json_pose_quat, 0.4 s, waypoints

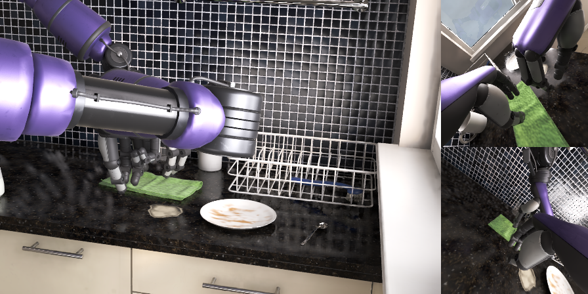R 608 283 66, 14 11 -98, 76 63 18, 23, tips 26 57 218, 41 106 219, 11 106 219, -17 71 115, -37 69 105. L 739 362 65, 2 -1 -100, -52 85 -2, 60, tips 26 -39 218, 41 -125 220, 11 -125 220, -17 -71 116, -37 -68 104. Camera -12 -1170 614, 52 81 -27, 85 -53 4
{"right": {"position": [0.608, 0.283, 0.066], "rotation": [0.037, 0.422, 0.902, 0.080], "gripper": 0.023, "thumb": [0.026, 0.057, 0.218], "index": [0.041, 0.106, 0.219], "middle": [0.011, 0.106, 0.219], "ring": [-0.017, 0.071, 0.115], "little": [-0.037, 0.069, 0.105]}, "left": {"position": [0.739, 0.362, 0.065], "rotation": [0.006, -0.270, 0.963, -0.008], "gripper": 0.060, "thumb": [0.026, -0.039, 0.218], "index": [0.041, -0.125, 0.220], "middle": [0.011, -0.125, 0.220], "ring": [-0.017, -0.071, 0.116], "little": [-0.037, -0.068, 0.104]}}

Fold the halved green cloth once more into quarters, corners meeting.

{"right": {"rotation": [0.038, 0.422, 0.902, 0.080], "index": [0.041, 0.107, 0.219], "middle": [0.011, 0.107, 0.219]}, "left": {"position": [0.735, 0.369, 0.064], "rotation": [0.000, -0.270, 0.963, -0.002], "middle": [0.011, -0.125, 0.219], "ring": [-0.017, -0.070, 0.115], "little": [-0.037, -0.068, 0.103]}}
